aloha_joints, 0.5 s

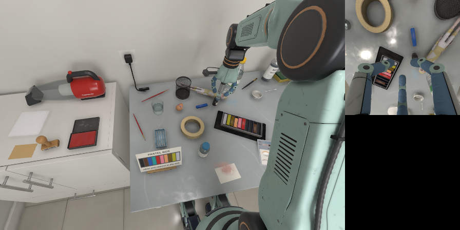R joints 12 21 91 4 62 22, 469 -98 128, -10 4 -99, 80 -59 -10, 41, tips 0 -29 146, 25 14 147, -25 14 146. Torso joints 147. Base. Head -10 56. Camera 54 198 635, 55 -10 -83, -17 -98 0
[0.216, 0.373, 1.591, 0.070, 1.088, 0.382, 0.29, 0.000, -0.029, 0.146, 0.025, 0.014, 0.147, -0.025, 0.014, 0.146, 0.147, 0.000, 0.000, 0.000, -0.176, 0.976]

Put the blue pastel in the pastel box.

[0.114, 0.464, 1.536, 0.040, 0.967, -0.126, 0.29, 0.000, -0.029, 0.146, 0.025, 0.015, 0.147, -0.025, 0.014, 0.146, 0.147, 0.000, 0.000, 0.000, -0.176, 0.976]
